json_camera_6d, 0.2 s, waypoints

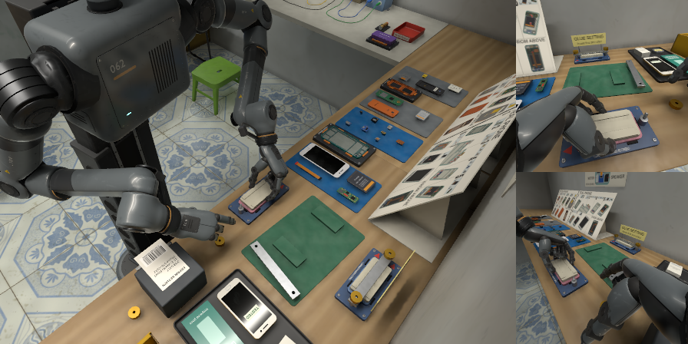R -119 127 871, 10 21 97, 97 18 -14, 67, tips 17 -11 122, 28 100 125, 6 44 75, -13 40 67. L 12 55 1005, -40 83 40, -80 -52 28, 30, tips 17 -14 124, 26 -76 125, 6 -45 63, -14 -43 56. Base. Camera 819, 2 -66 -75
{"right": {"position": [-0.119, 0.127, 0.871], "rotation": [0.209, -0.961, 0.183, 0.972, 0.184, -0.144], "gripper": 0.067, "thumb": [0.017, -0.011, 0.122], "index": [0.028, 0.100, 0.125], "middle": [0.006, 0.044, 0.075], "ring": [-0.013, 0.040, 0.067]}, "left": {"position": [0.012, 0.055, 1.005], "rotation": [-0.444, 0.206, -0.872, -0.803, -0.523, 0.285], "gripper": 0.030, "thumb": [0.017, -0.014, 0.124], "index": [0.026, -0.076, 0.125], "middle": [0.006, -0.045, 0.063], "ring": [-0.014, -0.043, 0.056]}, "base": [0.000, 0.000, 0.000]}

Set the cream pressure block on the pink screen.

{"right": {"position": [-0.119, 0.127, 0.871], "rotation": [0.209, -0.961, 0.183, 0.972, 0.184, -0.144], "gripper": 0.050, "thumb": [0.017, 0.000, 0.124], "index": [0.027, 0.086, 0.125], "middle": [0.006, 0.044, 0.075], "ring": [-0.013, 0.040, 0.067]}, "left": {"position": [0.011, 0.055, 1.006], "rotation": [-0.442, 0.208, -0.873, -0.803, -0.526, 0.281], "gripper": 0.031, "thumb": [0.018, -0.013, 0.124], "index": [0.026, -0.077, 0.125], "middle": [0.006, -0.045, 0.063], "ring": [-0.013, -0.042, 0.056]}, "base": [0.000, 0.000, 0.000]}
